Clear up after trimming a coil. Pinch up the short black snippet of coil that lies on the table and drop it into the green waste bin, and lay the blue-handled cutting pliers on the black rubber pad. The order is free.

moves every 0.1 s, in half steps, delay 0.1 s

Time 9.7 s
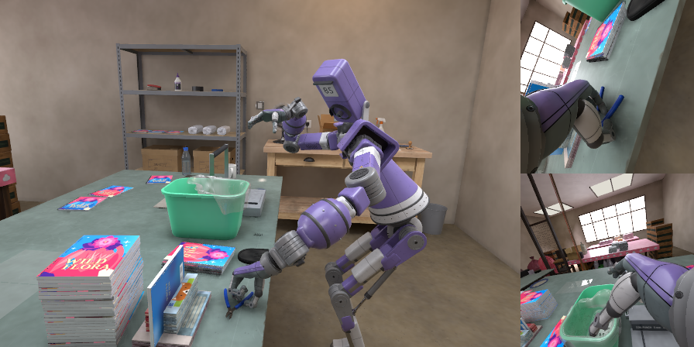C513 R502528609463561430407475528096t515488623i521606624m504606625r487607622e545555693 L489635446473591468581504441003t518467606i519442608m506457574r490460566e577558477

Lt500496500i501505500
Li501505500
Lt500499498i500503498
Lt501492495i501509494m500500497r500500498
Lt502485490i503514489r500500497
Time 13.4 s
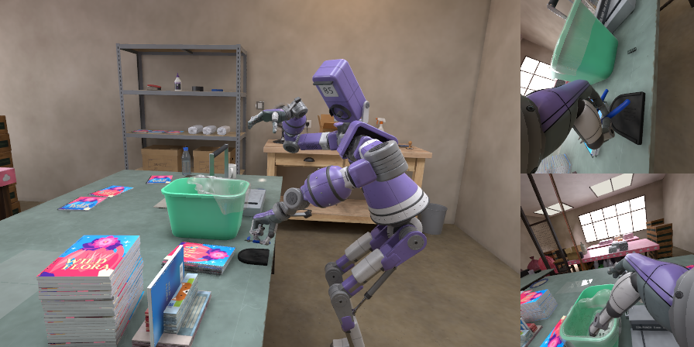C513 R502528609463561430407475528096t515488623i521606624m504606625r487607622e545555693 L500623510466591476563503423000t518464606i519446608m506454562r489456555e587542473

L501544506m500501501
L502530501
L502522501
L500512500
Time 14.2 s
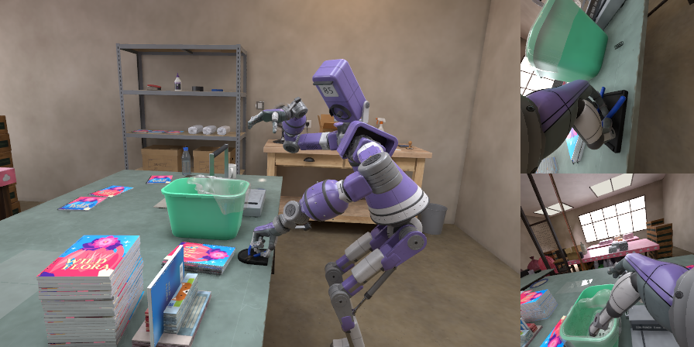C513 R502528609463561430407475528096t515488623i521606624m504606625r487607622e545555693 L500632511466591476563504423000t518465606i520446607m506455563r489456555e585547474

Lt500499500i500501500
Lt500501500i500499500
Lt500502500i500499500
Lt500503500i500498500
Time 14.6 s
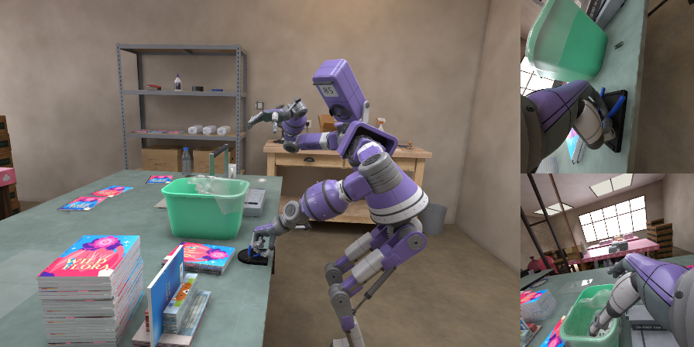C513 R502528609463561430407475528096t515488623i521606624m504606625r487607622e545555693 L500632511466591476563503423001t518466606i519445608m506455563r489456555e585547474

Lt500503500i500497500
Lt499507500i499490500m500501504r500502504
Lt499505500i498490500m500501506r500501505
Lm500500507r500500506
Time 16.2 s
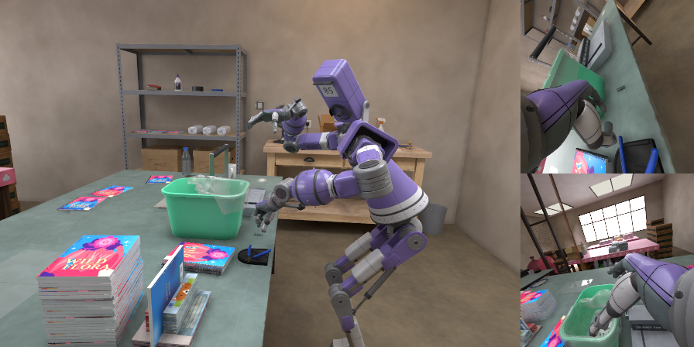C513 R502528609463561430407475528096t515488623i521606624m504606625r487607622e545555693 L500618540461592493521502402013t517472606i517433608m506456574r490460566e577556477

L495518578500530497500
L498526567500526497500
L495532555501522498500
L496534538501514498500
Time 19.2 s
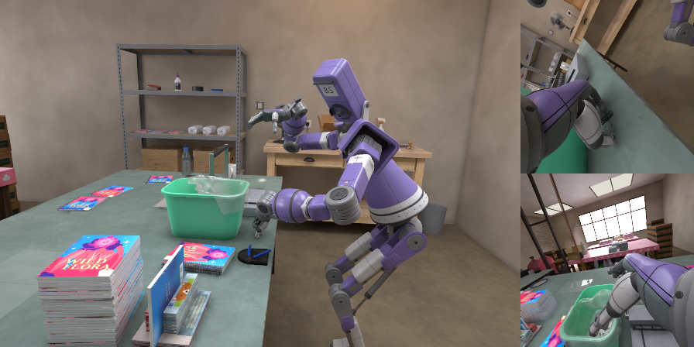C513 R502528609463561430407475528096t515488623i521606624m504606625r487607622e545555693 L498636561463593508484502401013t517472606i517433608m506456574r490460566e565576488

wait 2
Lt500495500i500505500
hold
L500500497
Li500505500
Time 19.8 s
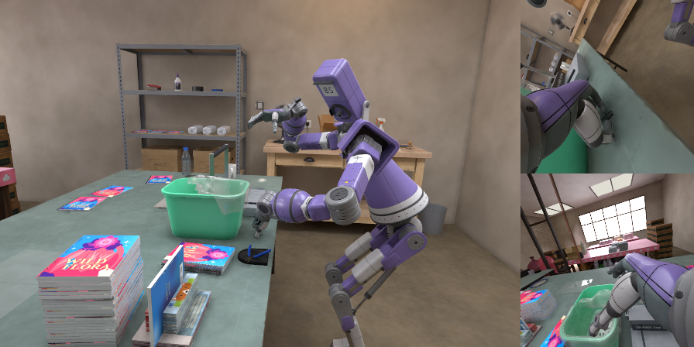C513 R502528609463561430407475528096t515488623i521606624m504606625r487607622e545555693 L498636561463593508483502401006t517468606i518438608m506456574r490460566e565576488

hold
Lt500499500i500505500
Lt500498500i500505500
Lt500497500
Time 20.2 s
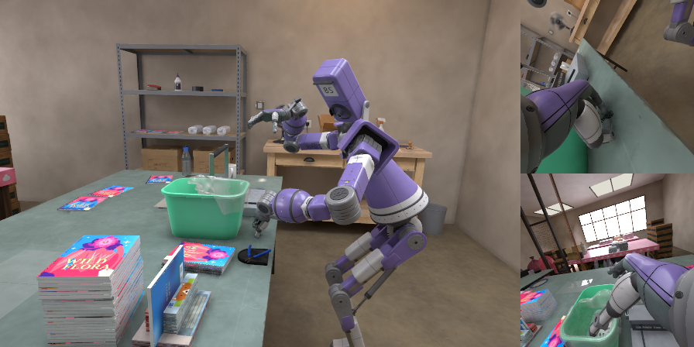C513 R502528609463561430407475528096t515488623i521606624m504606625r487607622e545555693 L498636561463593508484502401002t517467606i518443608m506456574r490460566e565576488

Lt500501500i500501500
Lt501499499i501502499m500500499
Lt501496497i501504497m500500497r500500497
hold
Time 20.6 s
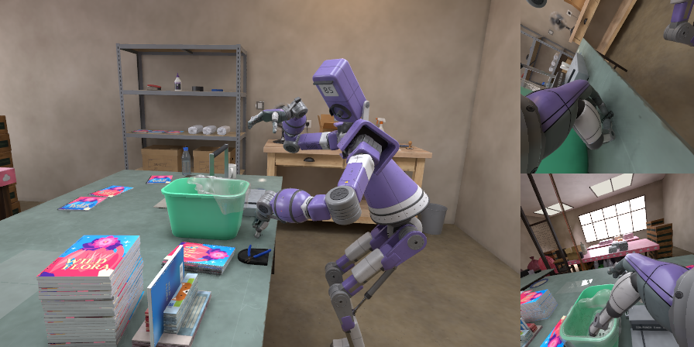C513 R502528609463561430407475528096t515488623i521606624m504606625r487607622e545555693 L498636561463593508484502401001t518466606i519443607m506456573r490460565e565576488

L499498502t500496498i500504498m500500497
L499492502t500498500i500503499m500500497r500500497
L500484500t500499500m500500497
L500476500m500500497
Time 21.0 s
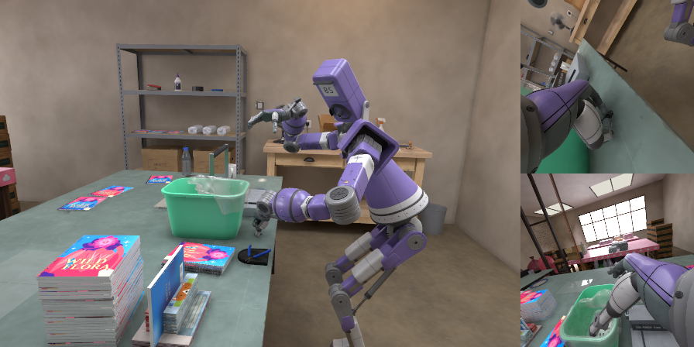C513 R502528609463561430407475528096t515488623i521606624m504606625r487607622e545555693 L498634561463593508483502401001t518466606i519443608m506456569r490460561e565575488

L500464500r499499499
L500452500
L501458498
L500478500
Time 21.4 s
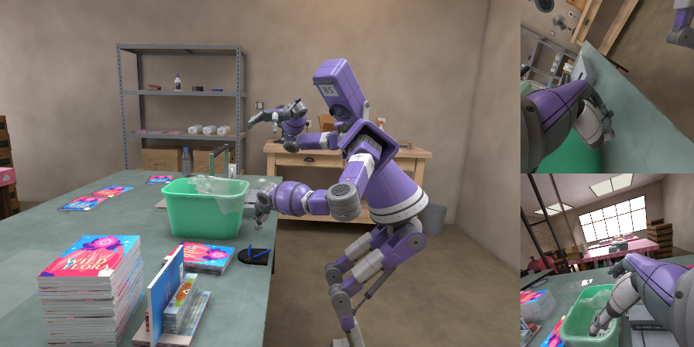C513 R502528609463561430407475528096t515488623i521606624m504606625r487607622e545555693 L498625561463592508484502401001t518466606i519443608m507456567r490459560e565572486

hold
hold
L514480498
L529456495
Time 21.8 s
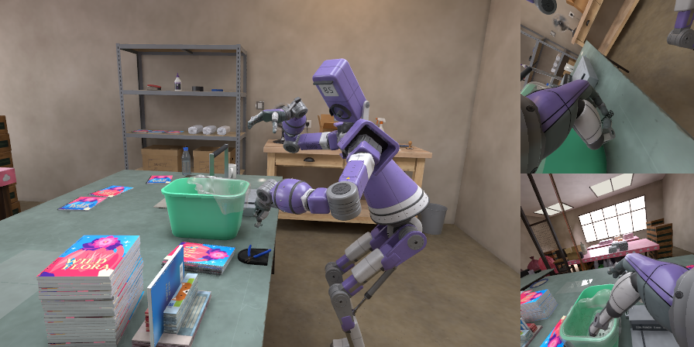C513 R502528609463561430407475528096t515488623i521606624m504606625r487607622e545555693 L499623561463593508484502401001t518466606i519443608m507456567r490459560e565571485

L535436492
L533420493499498502500
L524406496t500498499
L508400499
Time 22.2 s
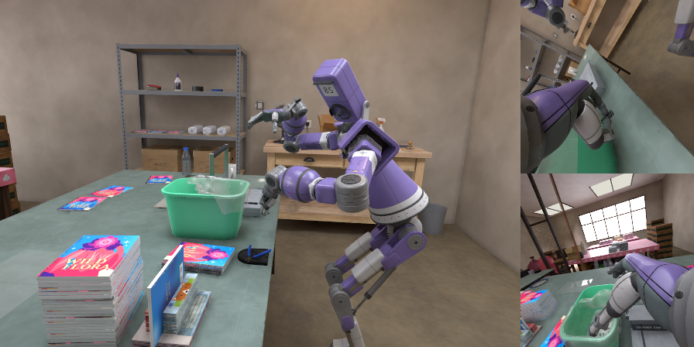C513 R502528609463561430407475528096t515488623i521606624m504606625r487607622e545555693 L506606559462592507485501401001t518466606i519443608m507456567r490459560e569562480

L488398503500500500500t500497499i501504498m500500499r500499499
L468404505m500499498r500499498e460488515
L447412512500500503500
L432424515t499498499i500502499
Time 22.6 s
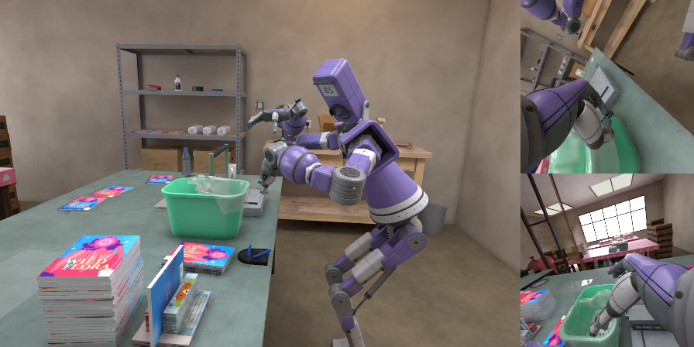C513 R502528609463561430407475528096t515488623i521606624m504606625r487607622e545555693 L500585561461592507485501401001t518466606i519444608m507455565r489458558e561559483

L417436518499498502500m500500501r500500501
L410452521499498502500t500498499
L403466523i501504498
L399482522500498503500t501497499
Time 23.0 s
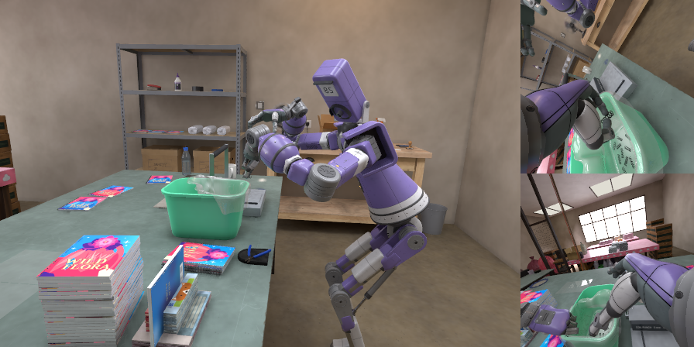C513 R502528609462561430407475528096t515488623i521606624m504606625r487607622e545555693 L481573565461592507485501401001t517466606i519443608m507456566r489458559e544559497

L399498522i501505497m500500499r500500499
L399512522499498504500t500496498m500500498r500500498e445486566
L408528519t500495498i501505497m500500497
L422538515r500499498
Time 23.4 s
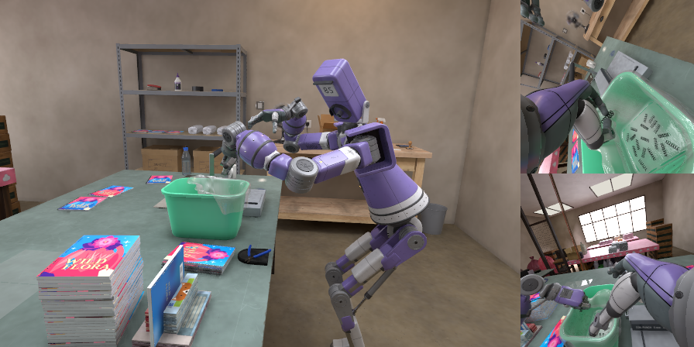C513 R502528609463561430407475528096t515488623i521606624m504606625r487607622e545555693 L460575570460591506486500401001t518466606i519444608m507455564r489458557e532557511

L440548511i501506497
L459550506
L478548503
L490536503i501505497m500499499
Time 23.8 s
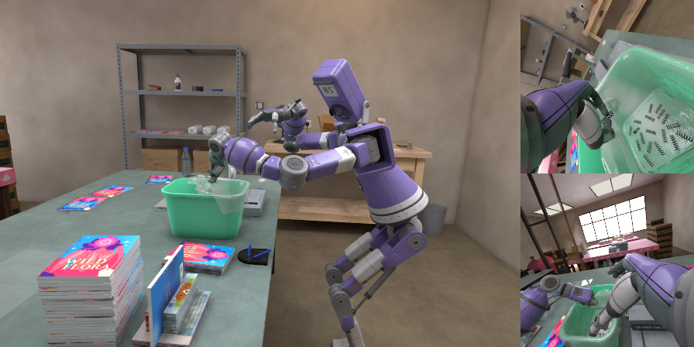C513 R502528609463561430407475528096t515488623i521606624m504606625r487607622e545555693 L450585572459591506486500401001t518466606i519444608m507456563r489457556e528559519

L497524500t500497499i501504498m500499500
Lt500498499i501503498m500500502r500501502
Lm500501504
Lr500501503
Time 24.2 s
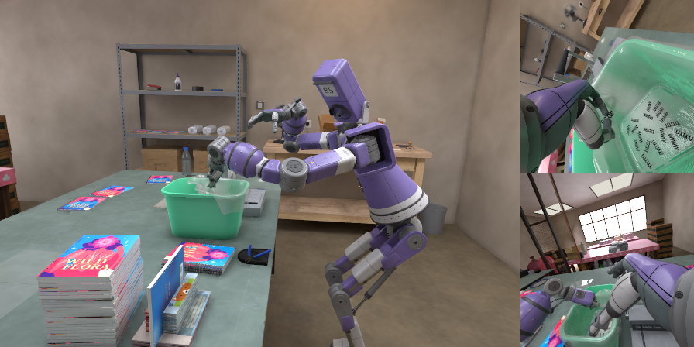C513 R502528609463561430407475528096t515488623i521606624m504606625r487607622e545555693 L450588572459591506486500401001t518466606i519444608m507455565r489458558e529561519

Li500502499r500501501
Lt500499500i500501500m500500499r500500499
Lt500501500i500499500m500499498
Lt500502500i500499500
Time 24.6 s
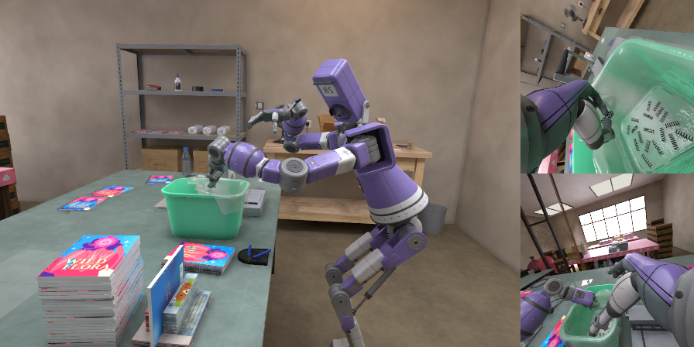C513 R502528609463561430407475528096t515488623i521606624m504606625r487607622e545555693 L450588572459591506486500401002t517466607i519443608m507455565r489458558e529561519

Lt500502500i500498499
Lt500503500i500497500
Lt500506501i499493500m500501501r500500501
Lt500505500i499492500m500501505r500501504
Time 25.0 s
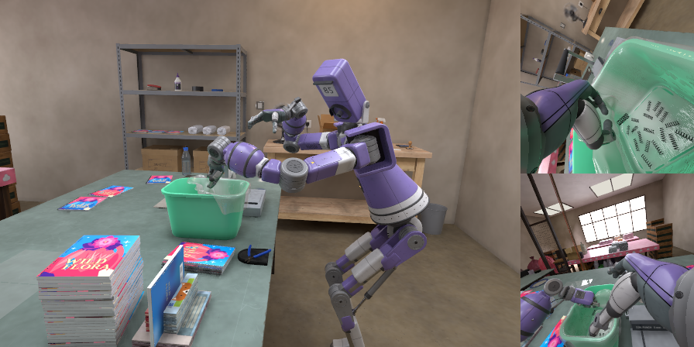C513 R502528609463561430407475528096t515488623i521606624m504606625r487607622e545555693 L450588572459591506486500401008t517470607i519439608m507455565r489458558e529561519

Lt500503500m500500506r500501505
Lm500500506r500501505
L500496500t499502500i499497500m500501505r501501505
L503476500t499508501i499492500
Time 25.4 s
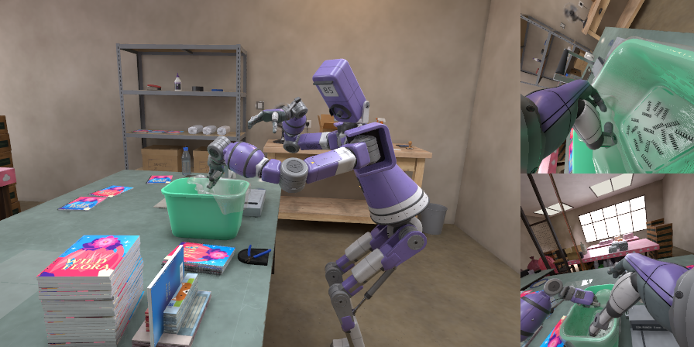C513 R502528609463561430407475528096t515488623i521606624m504606625r487607622e545555693 L450587572459591506486500401014t517474607i518433608m507456572r490459564e529561519

L507454498t498510502i498487502
L521436496t497514509i498484510
L538428494t499514514i499486517
L557430492t501517515i499485514e518478458
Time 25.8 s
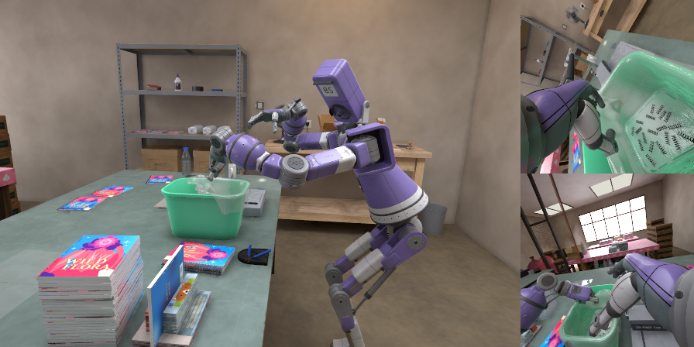C513 R502528609463561430407475528096t515488623i521606624m504606625r487607622e545555693 L454575571458591506486500401038t515489616i515414619m507457574r490460566e529556516

L574436490t503519508i500484506e526482447
L585450488t500518502i500486500e533492445
L588460488i501490498m500500501e536498447
L585472488e537496450
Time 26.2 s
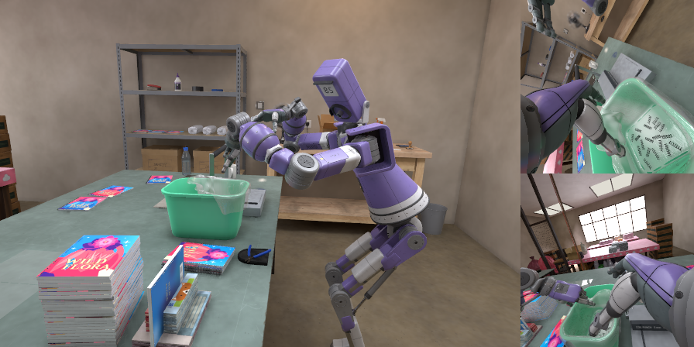C513 R502528609463561430407475528096t515488623i521606624m504606625r487607622e545555693 L472563569458590506487500401070t516511624i515395624m507457574r490460566e536554504

L580480489
L569486490
L557490492
L545494495
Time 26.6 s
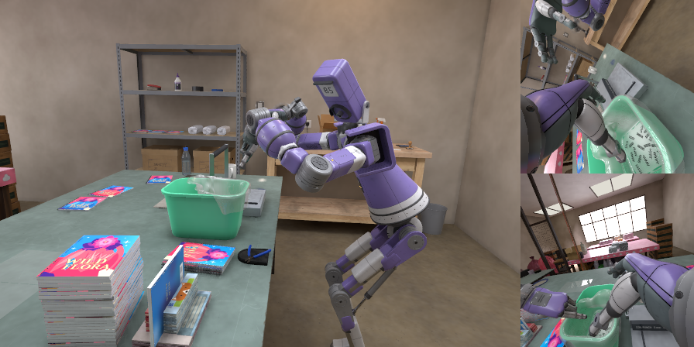C513 R502528609463561430407475528096t515488623i521606624m504606625r487607622e545555693 L487559566458591506487500401070t515512623i516397625m507457575r490460566e544553495

L534496496
L518498496
L506500499
hold
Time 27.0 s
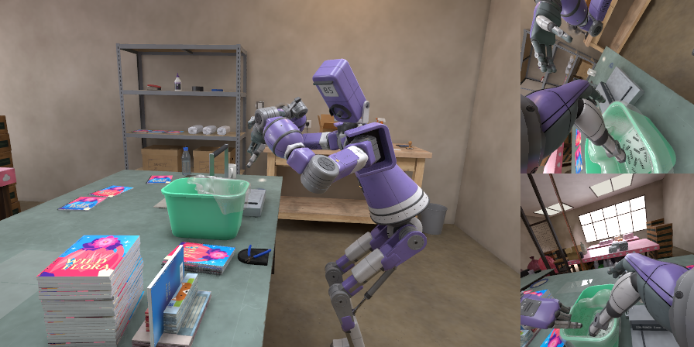C513 R502528609463561430407475528096t515488623i521606624m504606625r487607622e545555693 L492559566458591506486500401070t515512623i516397625m507457575r490460566e546553493

hold
hold
hold
hold
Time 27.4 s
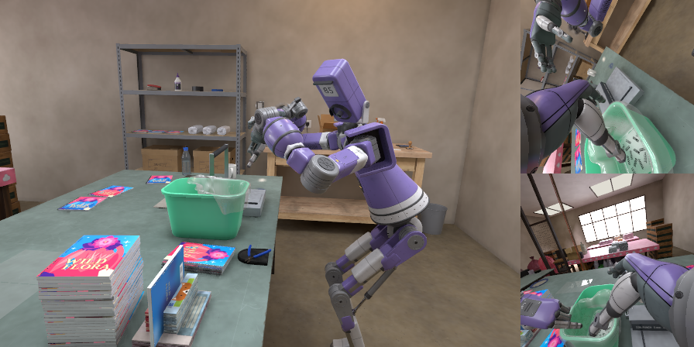C513 R502528609463561430407475528096t515488623i521606624m504606625r487607622e545555693 L492559566458591506486500401070t515512623i516397625m507457575r490460566e546553493

hold
hold
hold
hold
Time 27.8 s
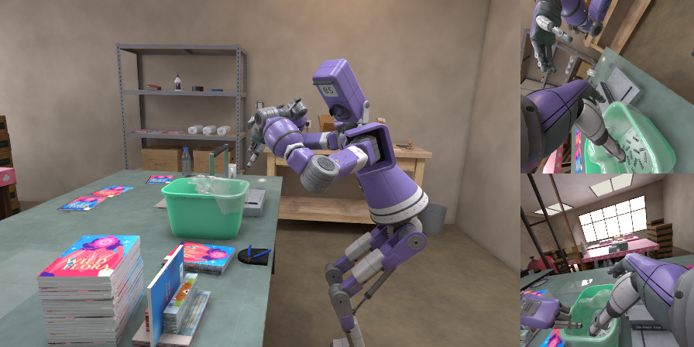C513 R502528609463561430407475528096t515488623i521606624m504606625r487607622e545555693 L492559566458591506486500401070t515512623i516397625m507457575r490460566e546553493

done
